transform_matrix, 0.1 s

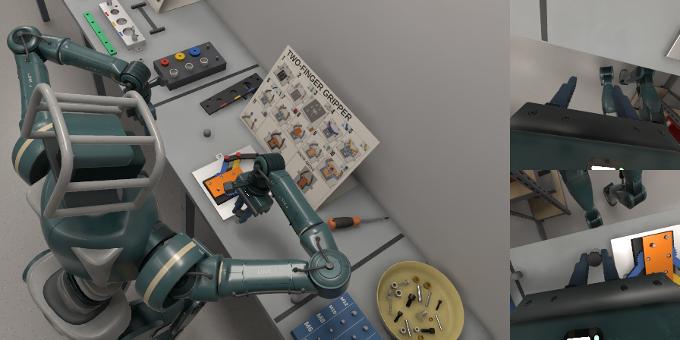R 316 -178 896, -29 7 -95, 27 96 -1, 24. L 325 225 906, 0 0 -100, -26 -97 0, 65. Base. Camera -167 -463 1995, 47 27 -84, 65 -75 13
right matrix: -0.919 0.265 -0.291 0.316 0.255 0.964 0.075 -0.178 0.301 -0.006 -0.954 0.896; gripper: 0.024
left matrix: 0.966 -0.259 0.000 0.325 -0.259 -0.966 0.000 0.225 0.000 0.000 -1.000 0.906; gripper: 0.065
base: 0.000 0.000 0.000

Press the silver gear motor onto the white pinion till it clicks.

right matrix: -0.919 0.268 -0.288 0.335 0.255 0.964 0.081 -0.126 0.299 0.001 -0.954 0.896; gripper: 0.000
left matrix: 0.966 -0.259 0.000 0.325 -0.259 -0.966 -0.001 0.225 0.001 0.001 -1.000 0.906
